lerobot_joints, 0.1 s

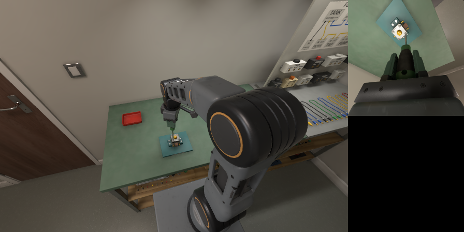R joints -8 2 118 0 60 127, 412 47 237, -1 0 -100, -87 49 1, 31. Torso joints 567. Base. Head -15 47. Camera 17 146 715, 66 -18 -73, -26 -97 0
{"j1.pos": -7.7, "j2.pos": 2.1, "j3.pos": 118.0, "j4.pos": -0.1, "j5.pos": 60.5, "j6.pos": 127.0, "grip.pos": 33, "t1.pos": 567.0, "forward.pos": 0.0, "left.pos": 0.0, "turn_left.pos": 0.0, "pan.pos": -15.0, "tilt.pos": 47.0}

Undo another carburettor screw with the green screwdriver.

{"j1.pos": -7.5, "j2.pos": 1.8, "j3.pos": 118.3, "j4.pos": 0.0, "j5.pos": 59.9, "j6.pos": 155.6, "grip.pos": 25, "t1.pos": 567.0, "forward.pos": 0.0, "left.pos": 0.0, "turn_left.pos": 0.0, "pan.pos": -15.0, "tilt.pos": 47.0}
